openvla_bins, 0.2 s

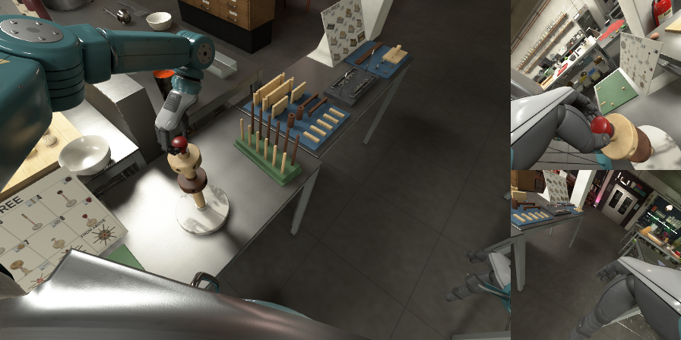R 449 230 543, -12 48 87, 71 -57 41, 96, tips 15 -12 123, 21 106 124, 4 106 125. L -195 -72 636, 0 59 81, 49 -70 51, 30, tips 15 -23 124, 22 -69 125, 4 -68 125. Base. Camera 857, 0 -59 -81

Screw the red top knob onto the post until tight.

128 128 128 128 128 128 255 128 128 128 128 128 128 128 128 128 128 128 128 128 128 128 80 127 146 133 129 116 131 128 121 130 128 128 128
